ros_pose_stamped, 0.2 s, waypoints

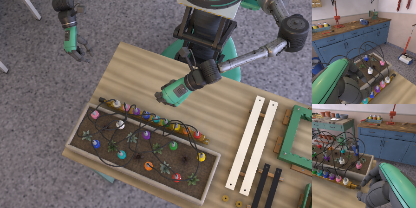R 560 -314 229, 0 57 -82, 100 0 0, 5, tips 15 32 125, 15 61 126, 7 44 75, -10 40 66, -21 39 59. L 612 20 282, -14 -55 -82, -94 34 -6, 5, tips 15 -32 124, 16 -61 125, 6 -44 74, -10 -40 66, -21 -39 59. Base. Camera 1035 269 1413, -31 -20 -93, -40 92 -7
right_pose: {position: {x: 0.5601, y: -0.3139, z: 0.2295}, orientation: {x: -0.674, y: -0.677, z: -0.210, w: 0.209}}
right_gripper: {position: 0.0050}
right_thumb: {thumb_x: 0.0153, thumb_y: 0.0325, thumb_z: 0.1245}
right_index: {index_x: 0.0155, index_y: 0.0613, index_z: 0.1258}
right_middle: {middle_x: 0.0066, middle_y: 0.0437, middle_z: 0.0746}
right_ring: {ring_x: -0.0098, ring_y: 0.0402, ring_z: 0.0657}
right_little: {little_x: -0.0213, little_y: 0.0392, little_z: 0.0592}
left_pose: {position: {x: 0.6118, y: 0.0202, z: 0.2823}, orientation: {x: 0.541, y: -0.787, z: 0.194, w: 0.224}}
left_gripper: {position: 0.0055}
left_thumb: {thumb_x: 0.0149, thumb_y: -0.0320, thumb_z: 0.1241}
left_index: {index_x: 0.0157, index_y: -0.0611, index_z: 0.1253}
left_middle: {middle_x: 0.0058, middle_y: -0.0438, middle_z: 0.0745}
left_ring: {ring_x: -0.0097, ring_y: -0.0400, ring_z: 0.0657}
left_little: {little_x: -0.0214, little_y: -0.0392, little_z: 0.0591}
base: {forward: 0.0000, left: 0.0000, turn_left: 0.000}

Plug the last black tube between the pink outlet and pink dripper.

right_pose: {position: {x: 0.5601, y: -0.3145, z: 0.2295}, orientation: {x: -0.673, y: -0.677, z: -0.209, w: 0.211}}
right_thumb: {thumb_x: 0.0152, thumb_y: 0.0326, thumb_z: 0.1245}
right_index: {index_x: 0.0152, index_y: 0.0622, index_z: 0.1259}
right_middle: {middle_x: 0.0066, middle_y: 0.0437, middle_z: 0.0741}
right_ring: {ring_x: -0.0099, ring_y: 0.0409, ring_z: 0.0649}
right_little: {little_x: -0.0210, little_y: 0.0391, little_z: 0.0593}
left_pose: {position: {x: 0.6099, y: 0.0209, z: 0.2819}, orientation: {x: 0.541, y: -0.787, z: 0.191, w: 0.226}}
left_gripper: {position: 0.0053}
left_thumb: {thumb_x: 0.0146, thumb_y: -0.0316, thumb_z: 0.1242}
left_index: {index_x: 0.0155, index_y: -0.0614, index_z: 0.1253}
left_middle: {middle_x: 0.0058, middle_y: -0.0436, middle_z: 0.0742}
left_ring: {ring_x: -0.0098, ring_y: -0.0399, ring_z: 0.0657}
left_little: {little_x: -0.0215, little_y: -0.0387, little_z: 0.0591}
base: {forward: 0.0001, left: 0.0000, turn_left: 0.000}
